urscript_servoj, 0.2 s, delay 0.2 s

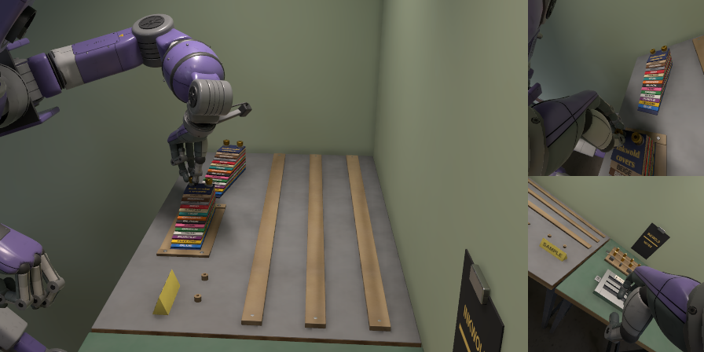R joints 131 117 -85 130 -94 67 -165, 348 -432 124, 0 0 -100, 100 0 0, 16, tips 17 25 107, 17 69 108, 6 44 74, -10 40 66. L joints 140 27 -113 95 115 -111 -166, 454 164 83, -1 0 -100, 66 -75 -1, 6, tips 16 -35 124, 24 -57 126, 7 -56 125, -10 -43 56. Torso joints 354. Base. Camera 706 -1086 558, -7 93 -35, 100 8 0
servoj([2.2888, 2.0400, -1.4812, 2.2722, -1.6352, 1.1722, -2.8860]) # right
rq_move(213) # right
set_thumb([0.017, 0.025, 0.107]) # right
set_index([0.017, 0.069, 0.108]) # right
set_middle([0.006, 0.044, 0.074]) # right
set_ring([-0.010, 0.040, 0.066]) # right
servoj([2.4439, 0.4692, -1.9803, 1.6522, 2.0017, -1.9344, -2.9040]) # left
rq_move(238) # left
set_thumb([0.016, -0.035, 0.124]) # left
set_index([0.024, -0.057, 0.126]) # left
set_middle([0.007, -0.056, 0.125]) # left
set_ring([-0.010, -0.043, 0.056]) # left
set_torso([0.354])
set_base([0.000, 0.000, 0.0000])

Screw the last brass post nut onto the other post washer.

servoj([2.2895, 2.0404, -1.4805, 2.2713, -1.6336, 1.1724, -2.8872]) # right
rq_move(212) # right
set_index([0.017, 0.068, 0.108]) # right
servoj([2.4659, 0.4548, -1.9946, 1.7102, 1.9361, -1.9315, -3.0110]) # left
rq_move(255) # left
set_thumb([0.014, -0.045, 0.121]) # left
set_index([0.023, -0.052, 0.124]) # left
set_middle([0.006, -0.049, 0.122]) # left
